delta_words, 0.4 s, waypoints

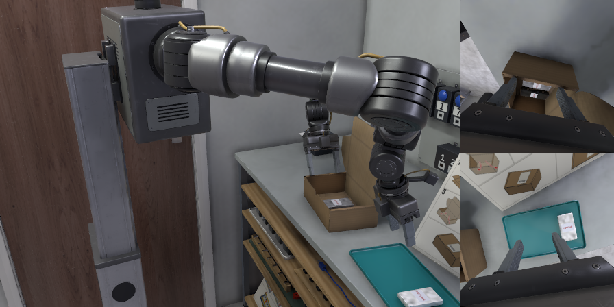R 391 576 851, 29 96 6, 19 0 -98, 58. L 300 615 1293, 8 88 -47, 99 0 16, 80. Base. Camera 707, -1 39 92, 100 4 0

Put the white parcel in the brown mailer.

R right 18 down 35 near 85 cw 2 L down 6 tipaway 1 ccw 1 open 1 B500500500
